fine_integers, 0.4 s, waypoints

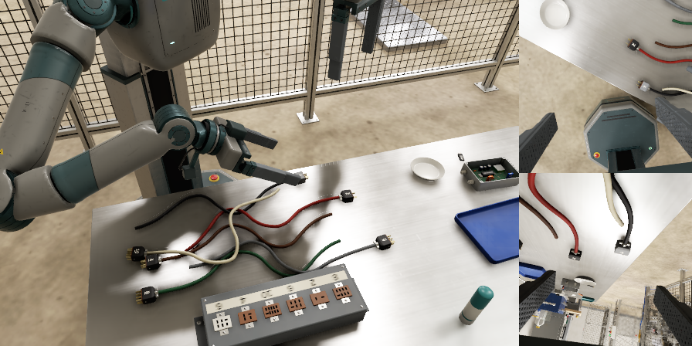R 526 -130 100, 48 68 -55, -84 54 -7, 128. L 578 37 292, 0 0 -100, 0 -100 0, 128. Camera 906 -668 697, -46 55 -70, 78 63 -1
52607,-12971,9971,-10929,19055,5021,12800,57769,3732,29204,-31392,-32,36,12800

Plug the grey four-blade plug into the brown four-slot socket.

52049,-10372,10835,-10228,18951,5866,12800,57755,3719,29202,-31402,-29,26,12800
